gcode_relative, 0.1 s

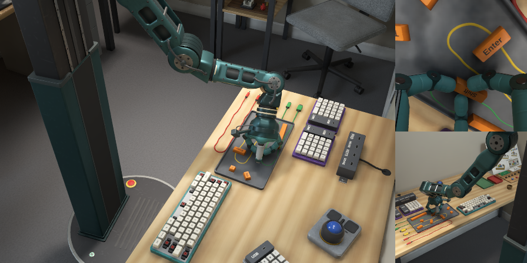R 508 15 807, -1 0 -100, -6 100 0, 19, tips 0 -17 136, 16 9 137, -16 9 137. Base. Camera 602 -924 1784, -22 69 -69, 95 30 0

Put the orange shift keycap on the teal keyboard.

G91 G1 X0.1 Y0.0 Z3.0 A-0.2 B-0.3 C0.2 S3.7
